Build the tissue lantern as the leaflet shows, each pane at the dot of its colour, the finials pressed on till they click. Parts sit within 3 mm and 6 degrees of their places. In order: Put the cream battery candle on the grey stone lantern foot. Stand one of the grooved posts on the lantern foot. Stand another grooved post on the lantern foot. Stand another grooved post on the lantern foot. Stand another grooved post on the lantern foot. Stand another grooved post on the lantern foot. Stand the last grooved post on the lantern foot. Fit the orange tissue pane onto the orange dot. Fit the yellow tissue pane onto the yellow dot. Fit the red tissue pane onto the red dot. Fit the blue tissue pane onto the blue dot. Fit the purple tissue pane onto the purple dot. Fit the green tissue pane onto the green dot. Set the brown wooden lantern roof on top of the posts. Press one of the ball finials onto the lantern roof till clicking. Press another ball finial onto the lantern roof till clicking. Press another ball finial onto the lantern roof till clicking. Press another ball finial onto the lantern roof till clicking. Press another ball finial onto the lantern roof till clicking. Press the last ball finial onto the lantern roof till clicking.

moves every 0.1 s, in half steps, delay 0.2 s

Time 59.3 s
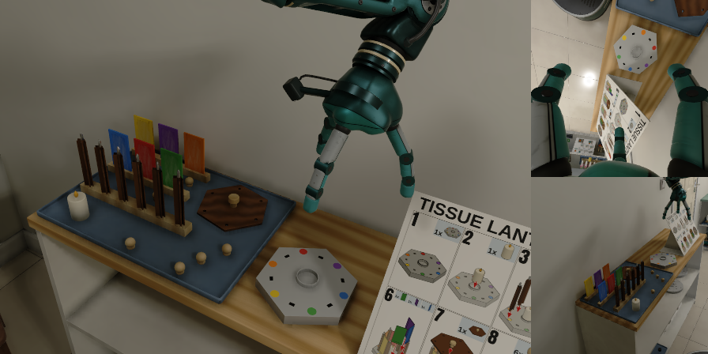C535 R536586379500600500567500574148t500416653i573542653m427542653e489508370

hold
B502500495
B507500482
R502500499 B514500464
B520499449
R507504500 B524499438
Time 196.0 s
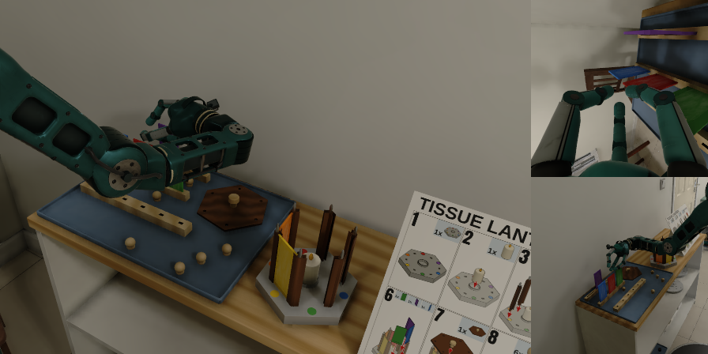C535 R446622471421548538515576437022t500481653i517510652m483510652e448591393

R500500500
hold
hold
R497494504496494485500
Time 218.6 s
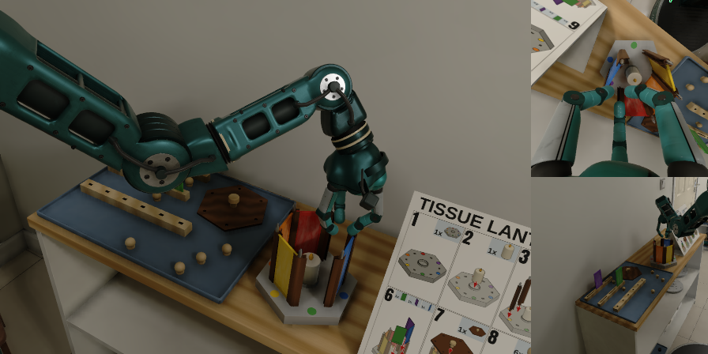C535 R540619399499600500411499546021t500481652i516509652m484509653e467581382

R416490614497494504500
R415498610499494504500
R413502607500492502500
R411504605500490502500
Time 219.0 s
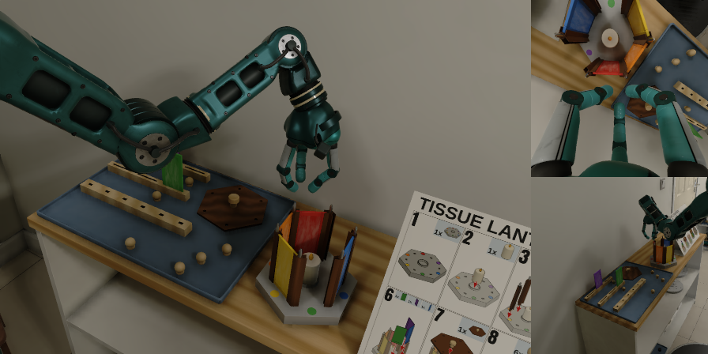C535 R524616421498600498410499543024t500480653i517510652m482510653e461582391

R407506605500490502500
R405508604500488502500
R406508602500486500500
R404510600500484500500
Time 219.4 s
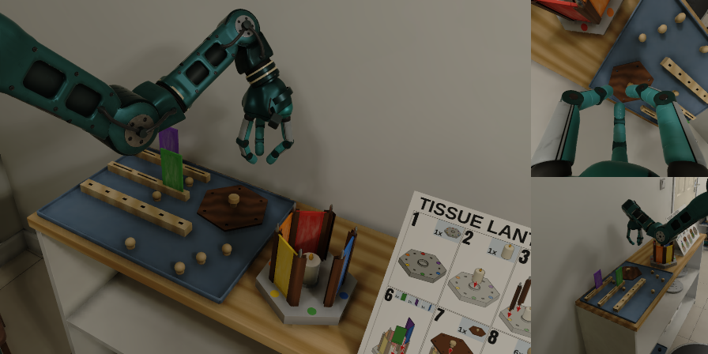C535 R505617443497600497407498536024t500480653i517510652m482510653e452582402

R402510598500482500500
R400510598502480500500
R398510595502478500500
R399510593502476500500
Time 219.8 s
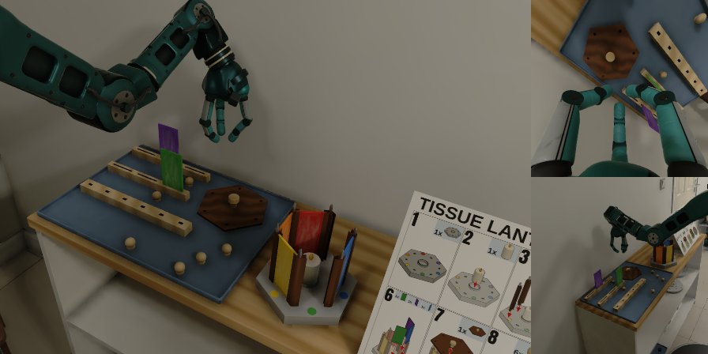C535 R481620468498600496403499522024t500480653i517510652m482510653e438578415

R397512589502474500500
R404516582502474500500
R418520568502478500500
R441522547504484501500
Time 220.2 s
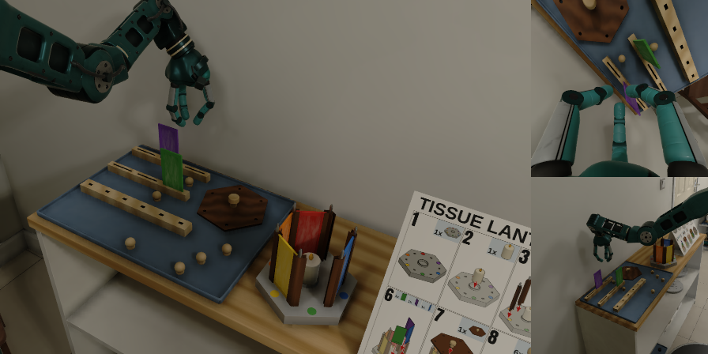C535 R459622487499600496400499504024t500480653i517510652m482510653e427570425

R468524526504490501500
R486520512
hold
hold
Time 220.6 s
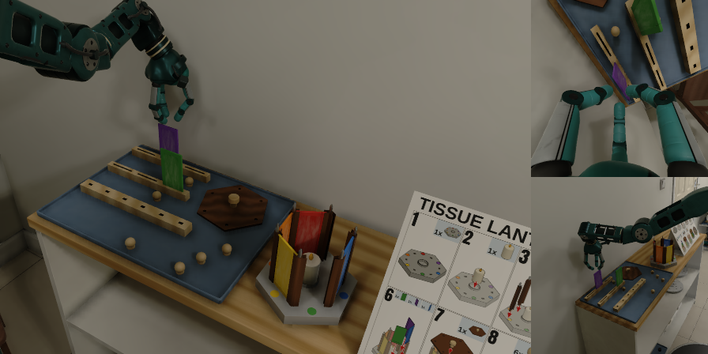C535 R450627494499600497400499495024t500480653i517510652m482510653e423566429

hold
hold
R502516498
R502530498t500503500i498499500m503498500
R500530498t500505500i496498500m505497500
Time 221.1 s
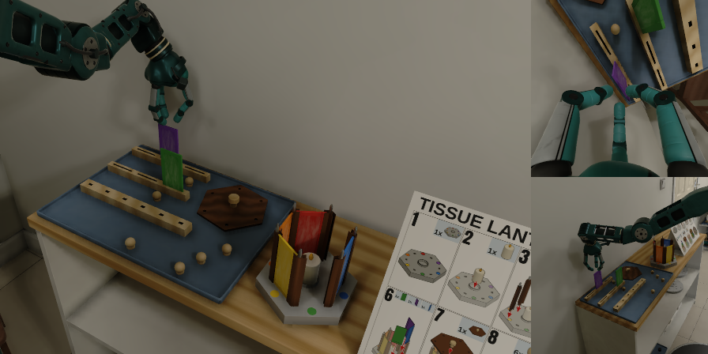C535 R450627494499600498400499495024t500480653i517510652m482510653e423566429

R500522500t500505500
Rt500505500i496498500m505497500
R500502500t500505500i496498500m505497500
Rt500505500i496498500m505497500
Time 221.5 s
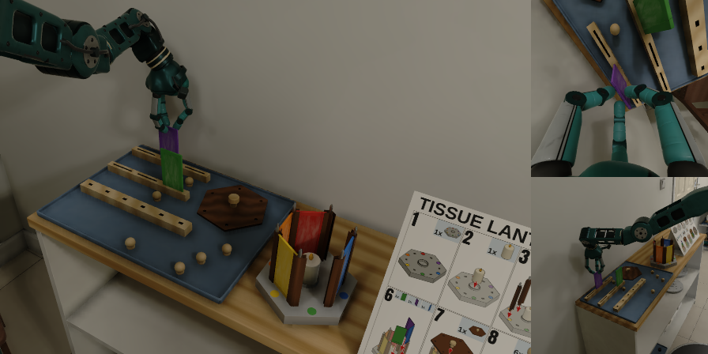C535 R450633494499600498400499495016t500484653i515508652m486508653e423565430

Rt500506500i496497500m505497500
Rt500506500i499500500m505497500
Rt500506499m501499499
Rt500512492i483490489m516491489
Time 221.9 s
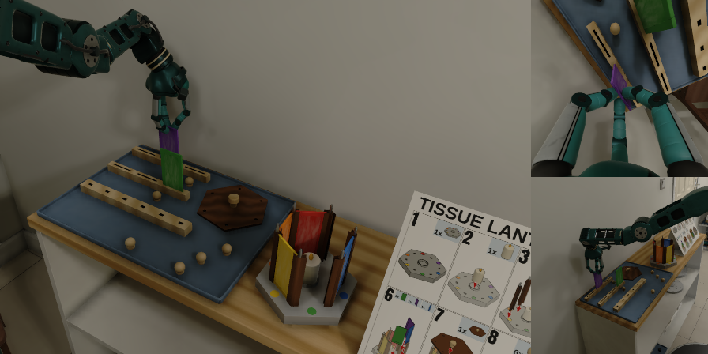C535 R451634494499600498400499495007t500490653i512507653m491505653e423565430

Rt500523483i468482475m530483474
R500498500t500531474i459477460m538478460
R500480500i461477461
R502458498t500530476i461478462m536479462
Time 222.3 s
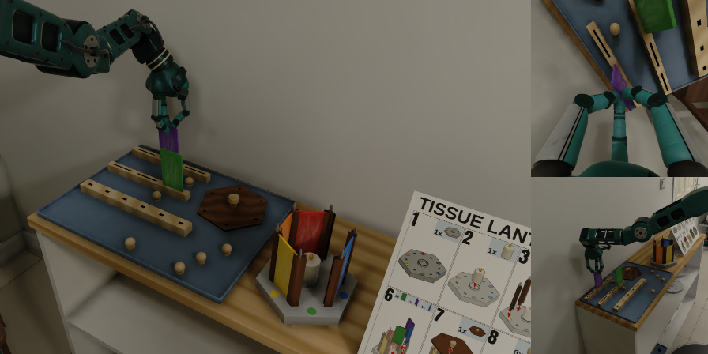C535 R450633494499600498400499495000t500494651i510506652m495503651e423565430

R514440488500506500500
R532430472500512498500
R561432450498520498500
R586440431498526500500
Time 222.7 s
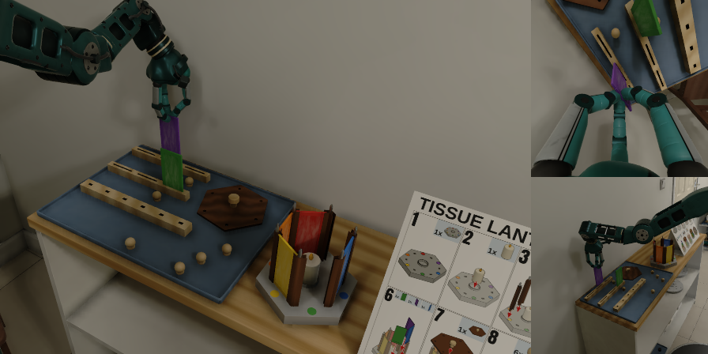C535 R452624492499600498400499498000t500495651i510506652m495503651e424567428

R601450421498528502500
R606458417498526502500
R606462415498526502500
R604464415498524502500
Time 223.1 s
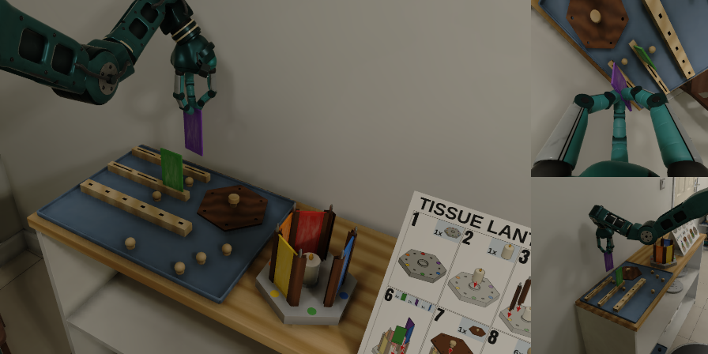C535 R471611477499600498401499517000t500495651i510506652m495503651e432573422

R602466415498522500500
R601466413500520500500
R601466411500518500500
R599466410498516500500
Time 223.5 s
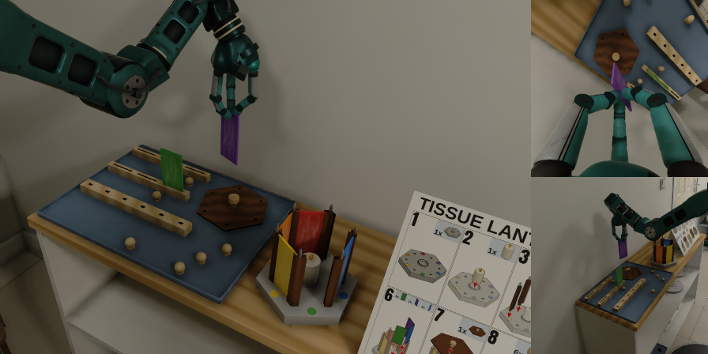C535 R493604459498600498406499534000t500495651i510506652m495503651e445574416

R597468410498514500500
R597468408500512500500
R597470406500508500500
R596472404500506500500
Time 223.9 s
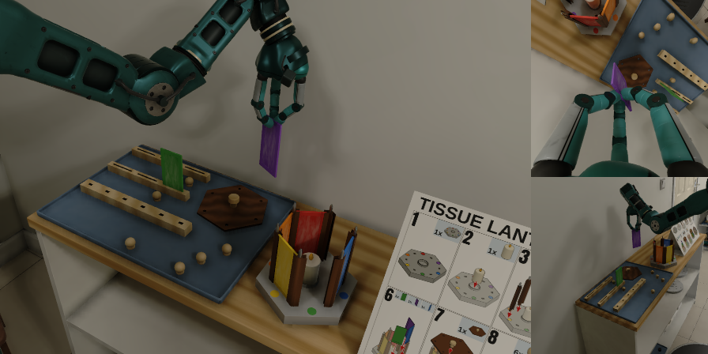C535 R515596439497600498410498544000t500495651i510506652m495503651e459571408

R593474406
R587480407500500498500
R573492419
R559504435
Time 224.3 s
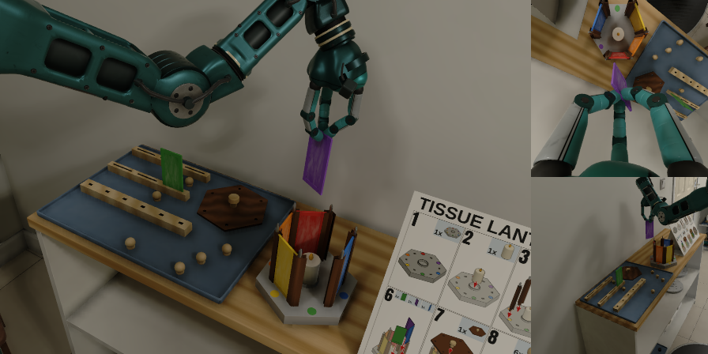C535 R538590416496600499412497548000t500495651i510506652m495503651e475564395

R538516461501498496500
R517524482
R503518496
hold
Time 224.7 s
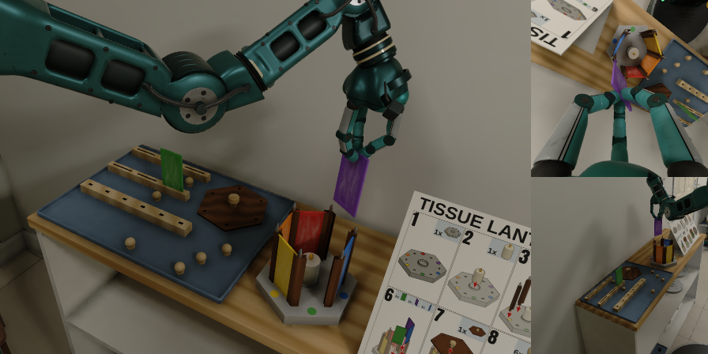C535 R547593406498600499412498547000t500495651i510506652m495503651e479563389

hold
R500500500
hold
hold
hold
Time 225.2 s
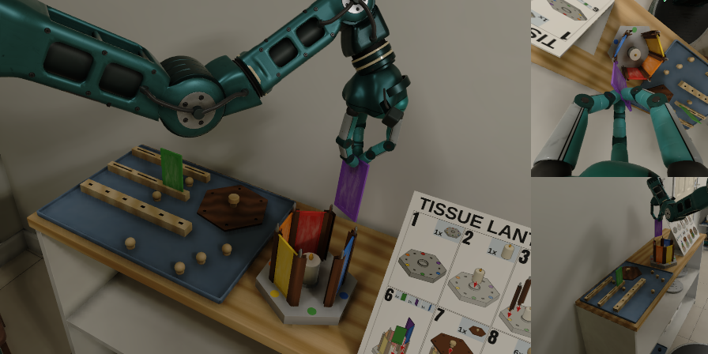C535 R547594406498600499412499547000t500495651i510506652m495503651e479564389

R500502500
R500504498502502502500
R501508496
R500510498
R498512500
R498512500
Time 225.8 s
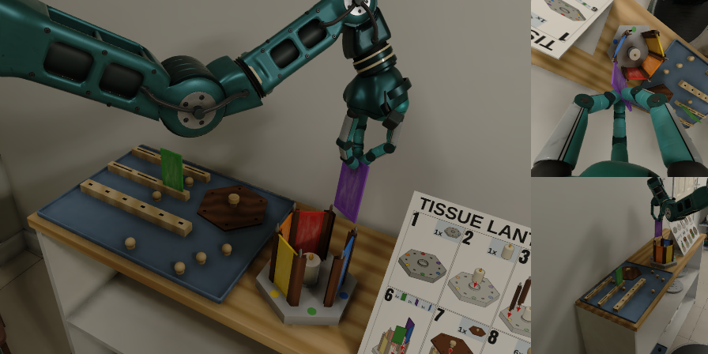C535 R547595406497600500412498547000t500495651i510506652m495503651e479564389

R500512500
R500512500
R500510500
R500510500
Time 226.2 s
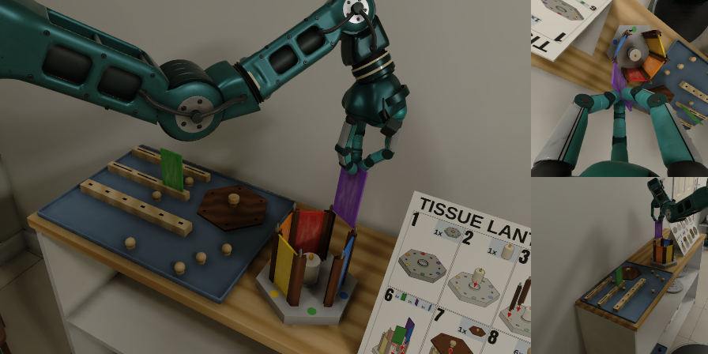C535 R547597406497600500412498547000t500495651i510506652m495503651e478565388

R500510500
R500512500
R500510500
hold
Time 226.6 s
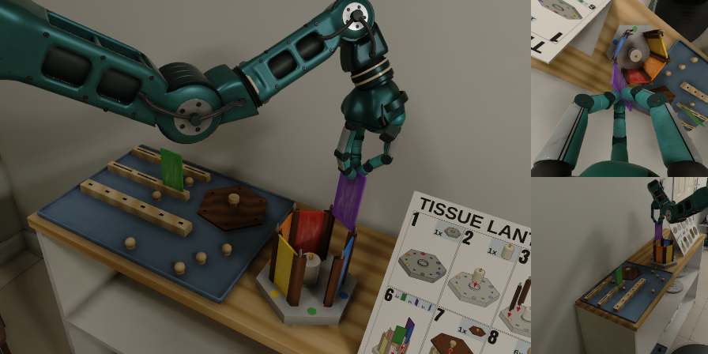C535 R547600406497600500412498547000t500495651i510506652m495503651e478566388

hold
R498500500
hold
R500506500
R500518500
R500538500
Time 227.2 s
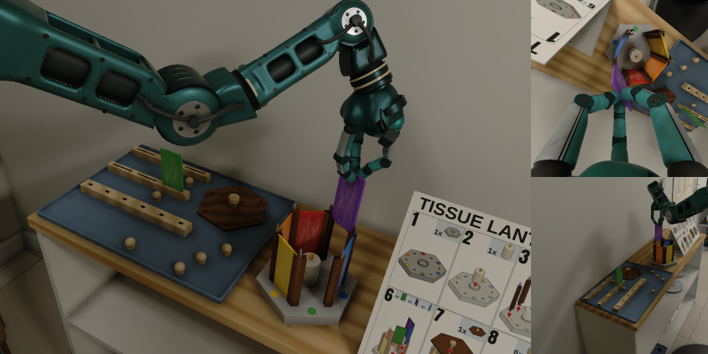C535 R547601406497600500412498547000t500495651i510506652m495503651e477567388

R500560500
R500574500
R498580500
R500574500
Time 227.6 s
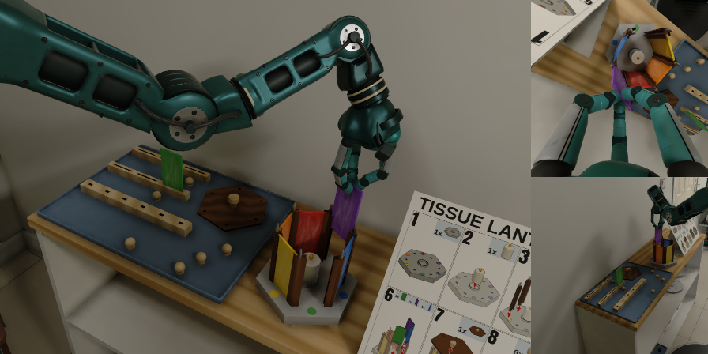C535 R547611406497600500412497547000t500495651i510506652m495503651e475570387

R500562500
R500548500t500528479i463479465m534480465
R500532500t500516489i475485480m522487481
R500518500t500497498i495497495m501499496
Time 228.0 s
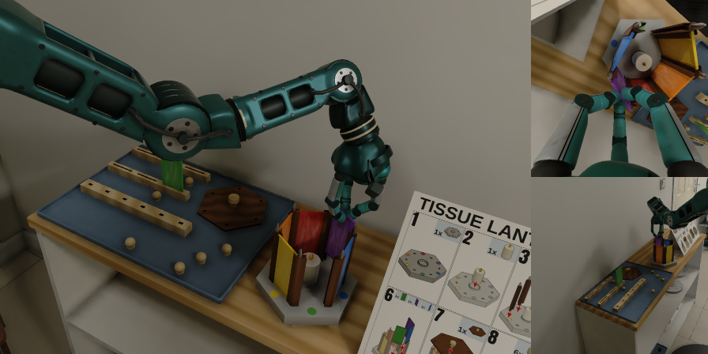C535 R547626406497600500412497547000t500495651i510506652m495503651e474572386

R498508500t500488501i506503500m490506501
Rt500488502i507504501m490506502
Rt500490503i507504502m489506503
Ri503502501m494503502
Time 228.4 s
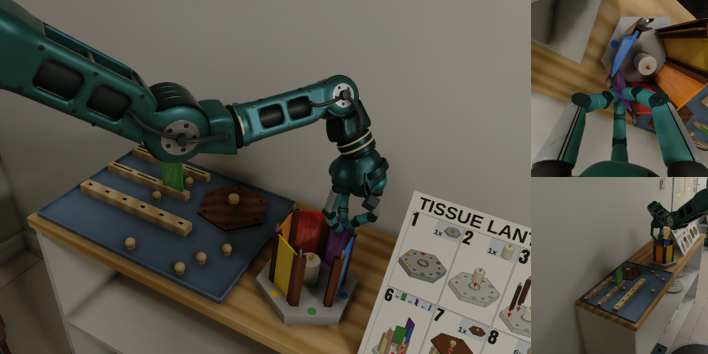C535 R547630406497600500412497547004t500491650i511507651m493504650e473573386

Rt500499500m498501500
R500482500
R500460502i499499500
R490444513502500500500
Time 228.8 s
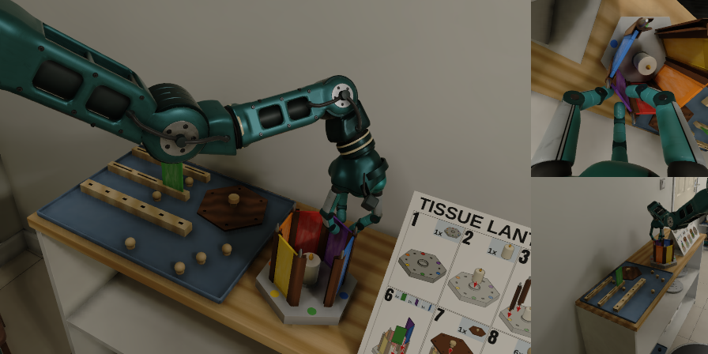C535 R547630406497600500412498547022t500481653i517510653m483510653e473573386

R474440529504502503500t500498500i501501500m499501500
R447452551502500502500
R417468574496496501500
R397486587494492501500
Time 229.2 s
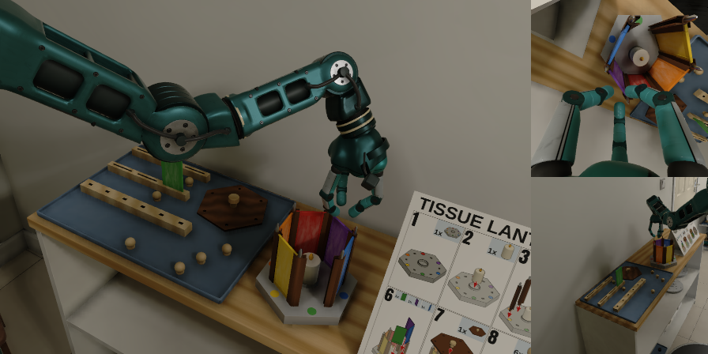C535 R543618410497600502412496548022t500481652i517510653m483510652e471574389

R389498588494488501500
R386506584496484501500
R384510579496482501500
R383512575498480502500
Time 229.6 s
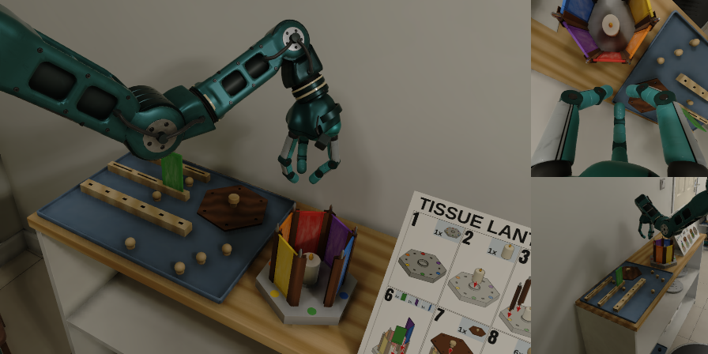C535 R524615426497600498410498543024t500479652i518510653m483510652e461579396

R381514575500478502500
R379514573502476502500
R380514571502474500500
R380516567502472500500
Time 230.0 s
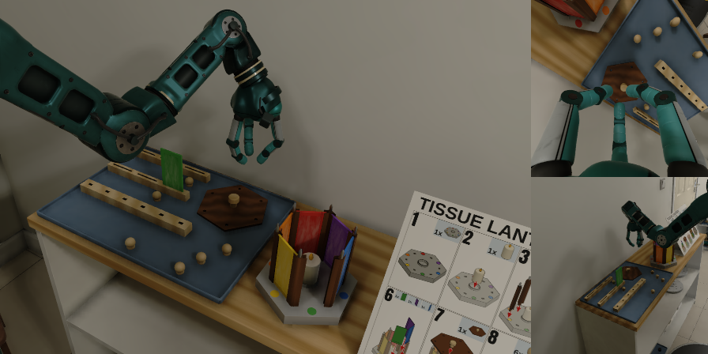C535 R496618444498600496404499527024t500479652i518510653m483510652e443587403

R380518565502472500500
R392520556502474500500
R407524548502476502500
R435526532502482502500
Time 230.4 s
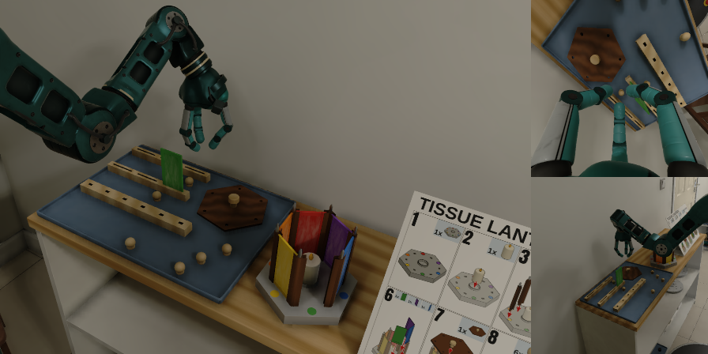C535 R473621457499600497400499509024t500479652i518510653m483510652e432589405

R465528518502490500500
R487520506502496500500
hold
R500500500
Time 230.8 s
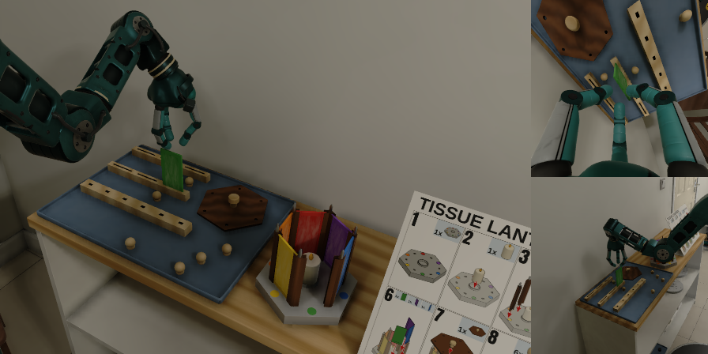C535 R458627465499600497400499495024t500479652i518510653m483510652e424591405

hold
hold
R500514500
R500528500t500503500i497498500m502499500
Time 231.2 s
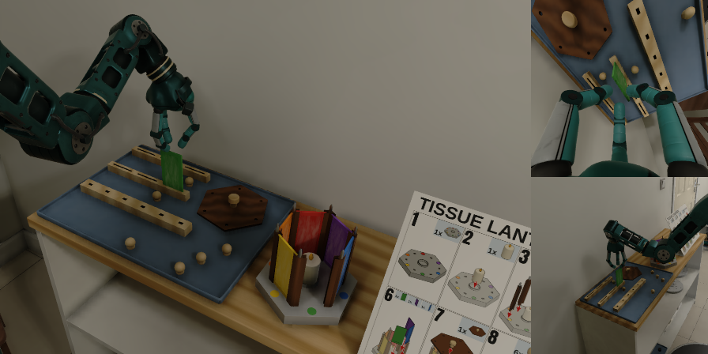C535 R457628465499600498400499495024t500479652i518510653m483510652e424591405

R500530500t500505500i495497500m504498500
R500522500
Rt500505500i495497500m504498500
R498504500t500505500i495497500m504498500
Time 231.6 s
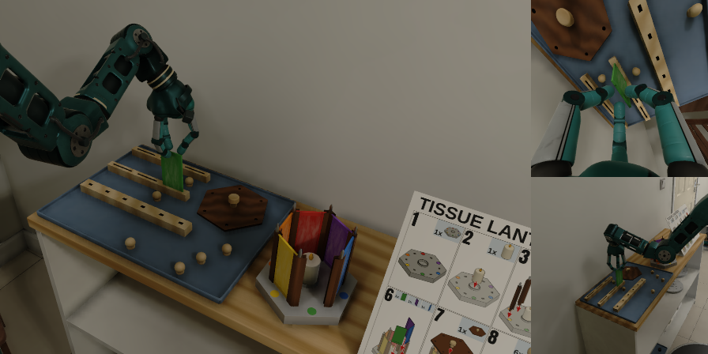C535 R457633465499600498400499495018t500483652i515509653m485509652e424592404

Rt500505500i495497500m504498500
R500500500t500505500i495497500m504498500
Rt500499500i499499499m504498500
Rt500499500m504497500
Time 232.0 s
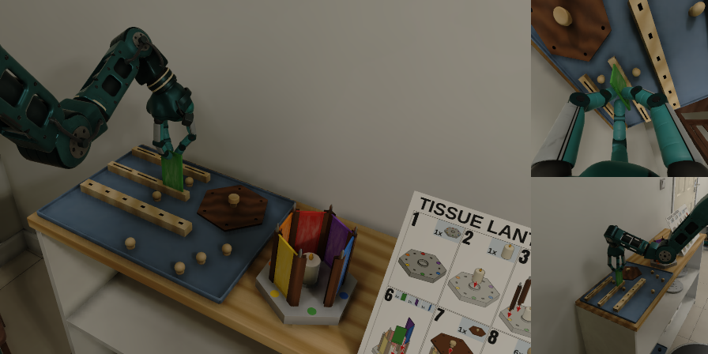C535 R457634465499600498400499495009t500488653i511506653m489507652e424592403

Rm505497500
Rt500507497i490494495m508496495
R500496500t500520489i474485482m523487482
R500478500t500530479i462478465m534480466
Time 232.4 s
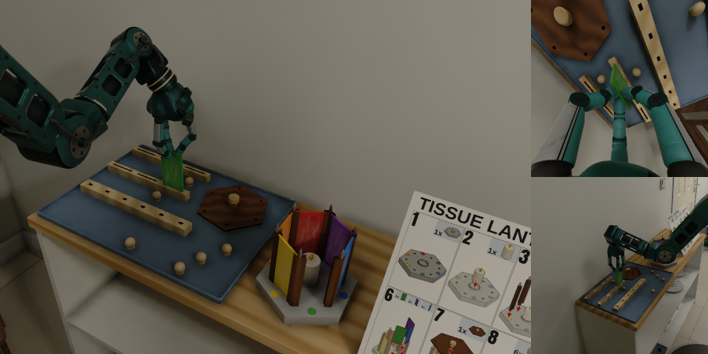C535 R457634465499600498400499495007t500487653i511507653m492505653e424592403

R502458500500502500500t500530477i459476459m535480462
R522452501502518502500t500528478m535480463
R548458504503540506500i460477460m534480464
R578478506505566509500t500527479
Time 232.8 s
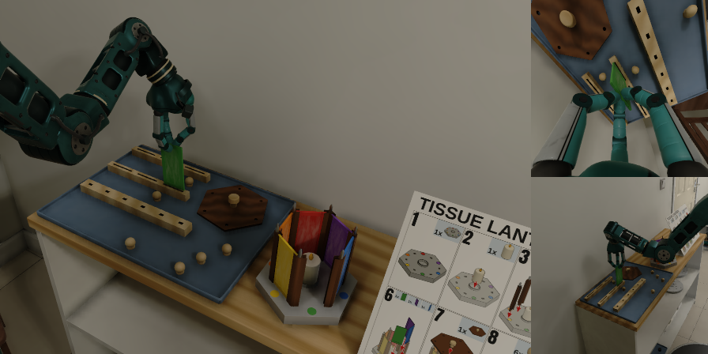C535 R459626465498600499400498501000t500494650i510506652m495503650e425590406

R602496506507584511500
R611508501511594512500
R610512495513598512500
R600512489513600510500
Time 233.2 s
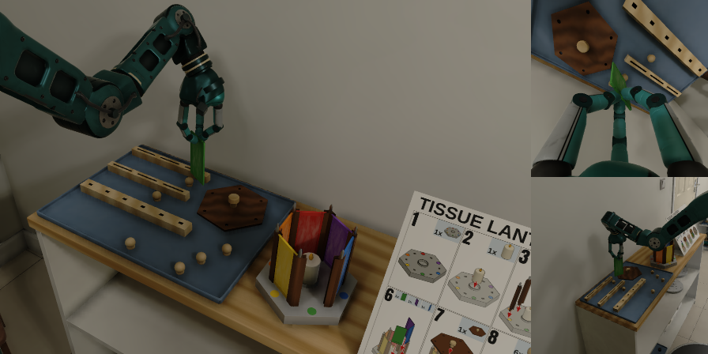C535 R476624466492600505413491548000t500494649i510506652m495503650e435582412

R593510484513602508500
R581508481513602508500
R572506477513600508500
R560500476509600505500
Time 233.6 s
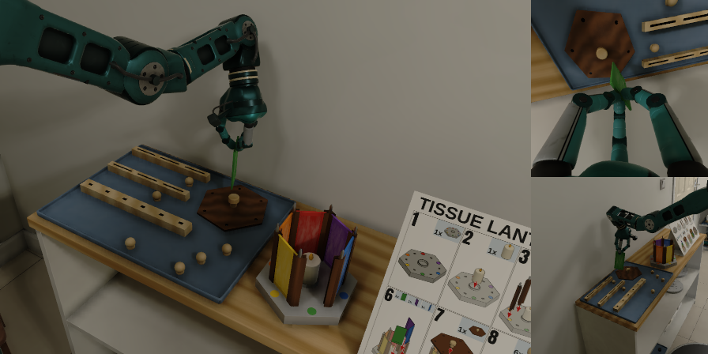C535 R497627464495598521470479593000t500494649i510506652m495503650e453567416

R552496475505602505500
R546492476503602504500
R540486475503602504500
R538480475501602506500
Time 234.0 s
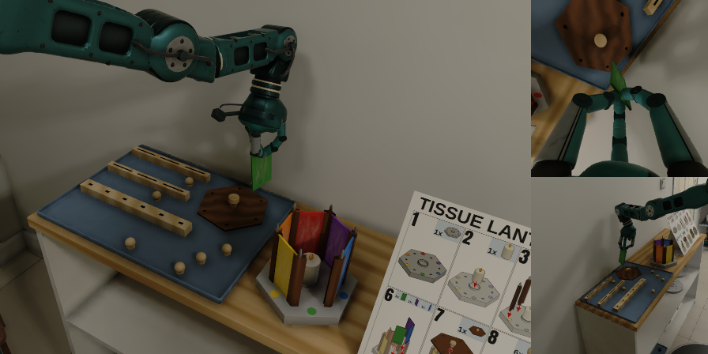C535 R511626459511596525550473582000t500494649i510506652m495503650e468553413

R536476471501602508500
R537468467501602510500
R533466462500600514500
R536456458500600516500
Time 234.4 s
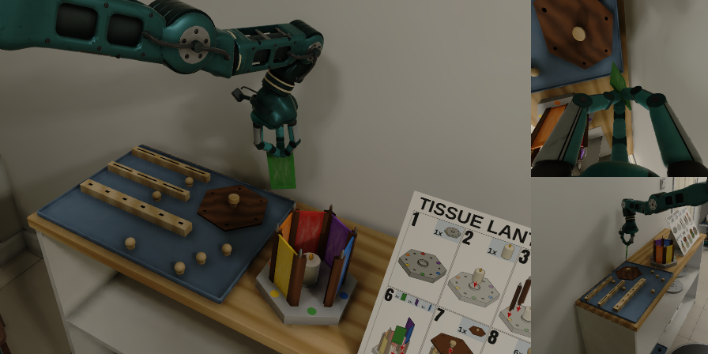C535 R519622453520597515592476532000t500494649i510506652m495503650e473550410

R537450452500600518500
R536444442500600518500
R533440434500600516500
R528436423498602514500
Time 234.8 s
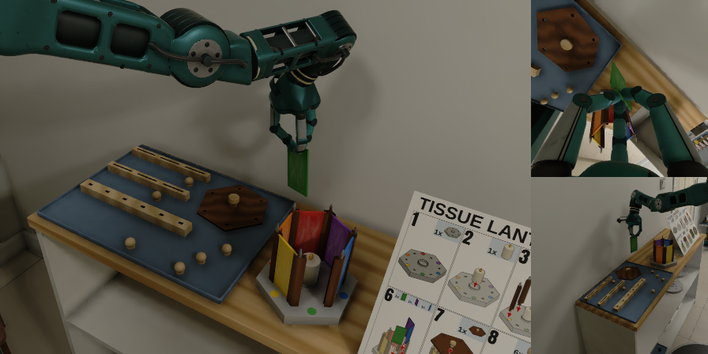C535 R526612444514599501591488460000t500494649i510506652m495503650e478551402

R524432414497602510500
R517434405495602505500
R512442399496602503500
R506454396496602499500
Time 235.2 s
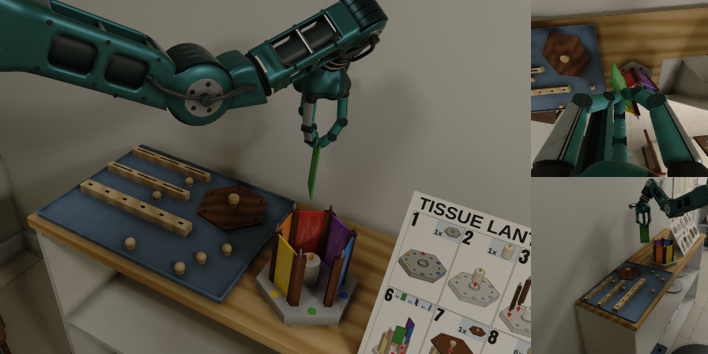C535 R532596424501600493531493405000t500494649i510506652m495503650e481562387

R502468393498602498500
R502482393501602496500
R502494397503600494500
R500506409503586492500
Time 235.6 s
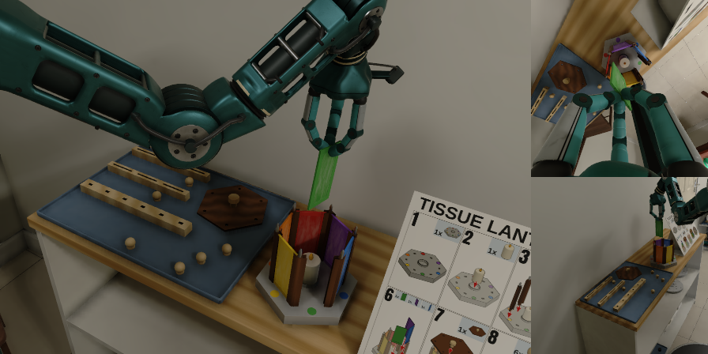C535 R534588401497600494456493410000t500494649i510506652m495503650e478572375

R500516423503570492500
R498524451501546496500
R499528476498522498500
R499520492498508500500
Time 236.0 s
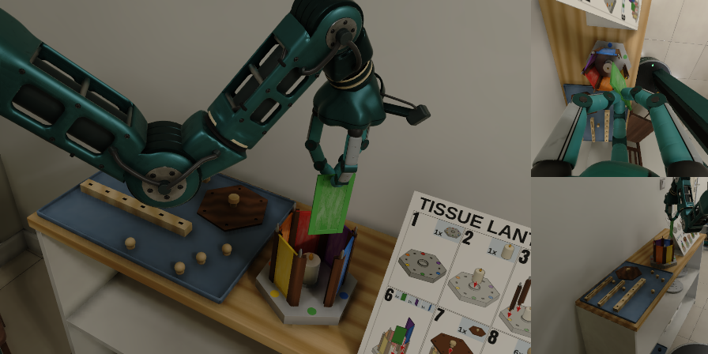C535 R534591385500600498417499444000t500494649i510506652m495503650e473580368

R500508498498502500500
hold
hold
hold
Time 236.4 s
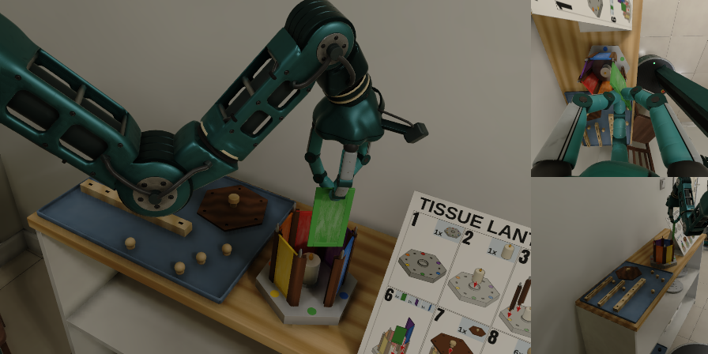C535 R534594384500600497415499447000t500494649i510506652m495503650e472581367

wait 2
R500502502
R498504502499504504500
R498508500
R500510500498502502500
R500512500
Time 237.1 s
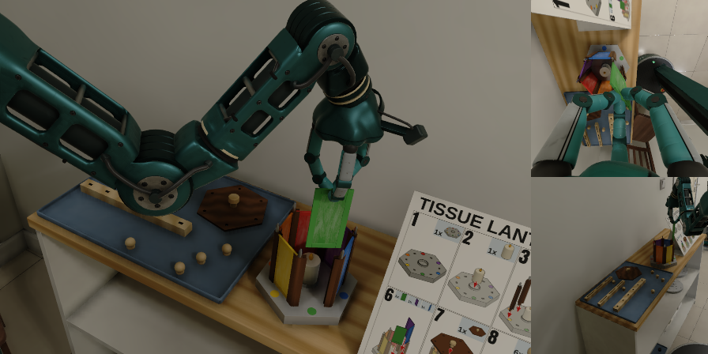C535 R533594384498600497414497449000t500494649i510506652m495503650e472581368

R500512500
R500512500
R500510500
R498510500
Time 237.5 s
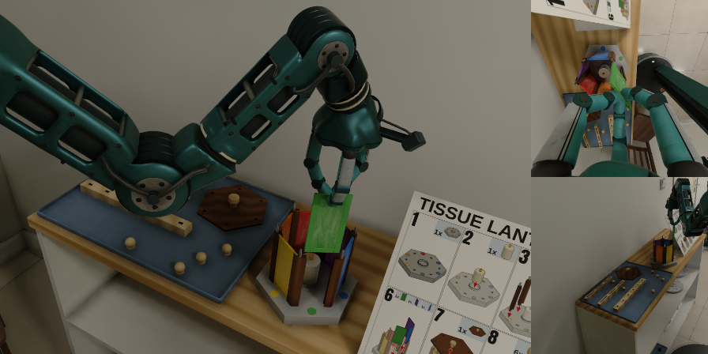C535 R533597384498600496414496449000t500494649i510506652m495503650e471582368

R498512500
R500512500
R500512500
R500510500
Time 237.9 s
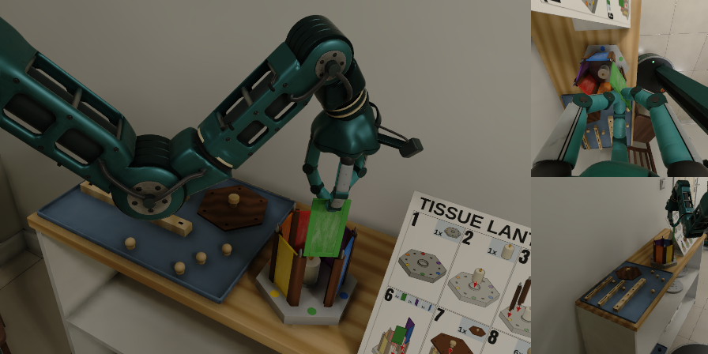C535 R533600384498600496414496449000t500494649i510506652m495503650e469583368

hold
hold
R500502500
R500514500
R500532500
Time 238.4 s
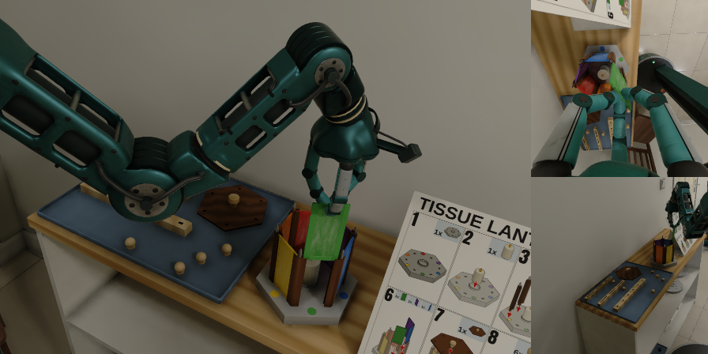C535 R533601384498600496414496449000t500494649i510506652m495503650e469584368

R500554500
R498572500
R498580500
R500576500
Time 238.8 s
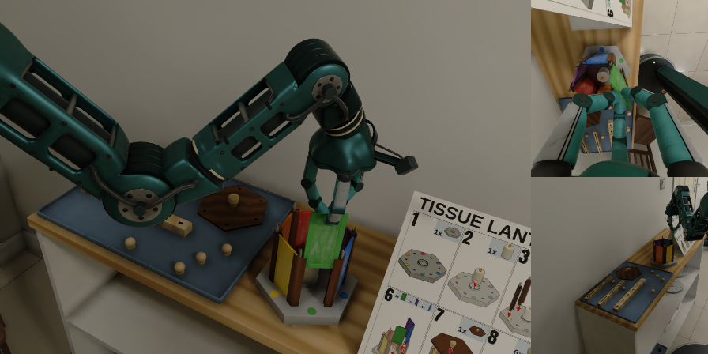C535 R533610384498600496414496449000t500494649i510506652m495503650e464588367

R500566500
R498554500t500526480i460477461m534480465
R500536500t500519487i469482473m526485476
R500524500t500502497i488493491m507496493
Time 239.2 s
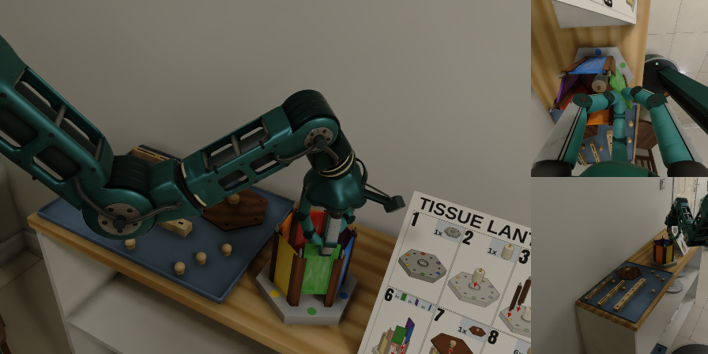C535 R533625384498600496414496449000t500494649i510506652m495503650e459592366

Rt500489502i504502499m491505501
Rt500488503i506504500m490506502
Rt500488504i507504501m489506504
R500500500
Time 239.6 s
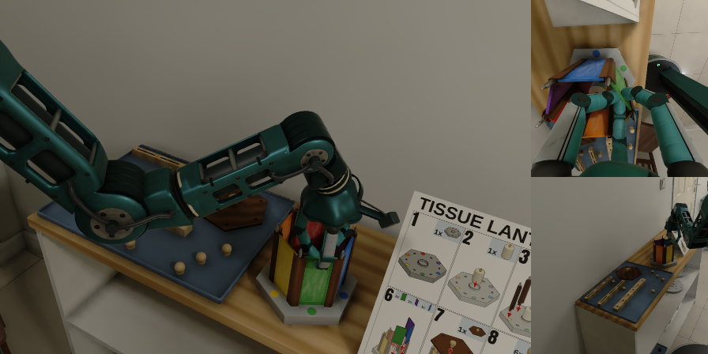C535 R533630384498600496414496449002t500492649i511506652m493504650e458593366

Rt500499501i502501501m497501501
R500488500t500501500
R500468500i499499500
R494452513500496500500
